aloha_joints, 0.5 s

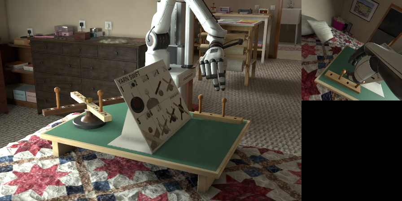R joints -62 18 114 -96 42 120, 478 508 931, 26 24 -94, 96 4 27, 34, tips 22 39 176, 34 94 178, 9 94 178, -14 57 94, -30 56 85. Torso joints 470. Base. Camera 1986 886 1348, -86 -41 -30, -43 90 0
[-1.077, 0.319, 1.996, -1.676, 0.736, 2.101, 0.25, 0.022, 0.039, 0.176, 0.034, 0.094, 0.178, 0.009, 0.094, 0.178, -0.014, 0.057, 0.094, -0.030, 0.056, 0.085, 0.470, 0.000, 0.000, 0.000]

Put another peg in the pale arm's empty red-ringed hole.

[-1.089, 0.369, 1.981, -1.721, 0.736, 2.168, 0.25, 0.021, 0.038, 0.176, 0.034, 0.093, 0.178, 0.009, 0.094, 0.177, -0.014, 0.057, 0.094, -0.029, 0.056, 0.085, 0.470, 0.000, 0.000, 0.000]
